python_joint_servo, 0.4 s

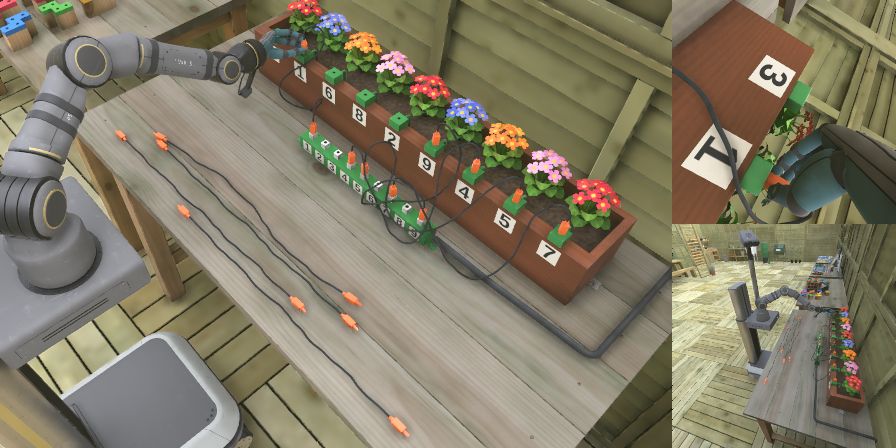R joints -40 63 -38 73 18 -27 -55, 746 136 165, 82 -50 -27, 55 82 13, 7, tips 9 28 103, 16 47 105, 2 49 105. Torso joints 566. Base. Camera 21 -801 1035, 40 45 -79, 75 -66 0
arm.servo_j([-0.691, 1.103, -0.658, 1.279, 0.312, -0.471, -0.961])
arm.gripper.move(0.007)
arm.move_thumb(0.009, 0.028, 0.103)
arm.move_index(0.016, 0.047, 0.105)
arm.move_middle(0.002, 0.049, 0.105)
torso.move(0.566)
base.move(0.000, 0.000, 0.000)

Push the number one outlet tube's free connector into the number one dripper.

arm.servo_j([-0.667, 1.115, -0.636, 1.293, 0.289, -0.505, -0.931])
arm.gripper.move(0.000)
arm.move_thumb(0.016, 0.056, 0.091)
arm.move_index(0.016, 0.026, 0.096)
arm.move_middle(0.004, 0.039, 0.100)
